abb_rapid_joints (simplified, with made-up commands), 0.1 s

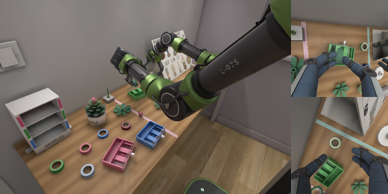R joints -1 22 81 18 -65 143, 684 -191 900, 10 -9 -99, -83 -56 -3, 62, tips 0 -40 145, 12 38 146, -12 39 146. L joints -12 28 69 55 -75 87, 681 -28 911, 29 -30 -91, -10 -95 28, 11, tips 0 13 144, 12 -14 146, -12 -14 146. Torso joints 667. Base. Camera 131 523 1354, 52 -62 -58, -75 -66 4
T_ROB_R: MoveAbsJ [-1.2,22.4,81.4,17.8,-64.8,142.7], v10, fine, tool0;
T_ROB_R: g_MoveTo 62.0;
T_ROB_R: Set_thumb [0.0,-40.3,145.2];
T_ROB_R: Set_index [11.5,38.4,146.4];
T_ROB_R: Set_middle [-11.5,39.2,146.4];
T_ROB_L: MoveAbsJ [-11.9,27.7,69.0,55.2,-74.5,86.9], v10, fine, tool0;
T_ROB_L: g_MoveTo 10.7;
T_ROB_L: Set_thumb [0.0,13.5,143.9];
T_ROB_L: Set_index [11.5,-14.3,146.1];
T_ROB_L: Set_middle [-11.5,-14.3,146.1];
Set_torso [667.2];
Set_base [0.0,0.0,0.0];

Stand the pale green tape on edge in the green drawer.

T_ROB_R: MoveAbsJ [-2.7,25.6,73.7,11.9,-58.5,142.7], v400, fine, tool0;
T_ROB_R: g_MoveTo 61.9;
T_ROB_R: Set_thumb [0.0,-40.4,145.2];
T_ROB_R: Set_index [11.5,38.5,146.3];
T_ROB_R: Set_middle [-11.5,39.3,146.4];
T_ROB_L: MoveAbsJ [-13.1,31.4,64.0,49.3,-76.4,86.1], v300, fine, tool0;
T_ROB_L: g_MoveTo 0.0;
T_ROB_L: Set_thumb [0.0,5.0,140.4];
T_ROB_L: Set_index [11.5,-6.8,143.4];
T_ROB_L: Set_middle [-11.5,-6.8,143.4];
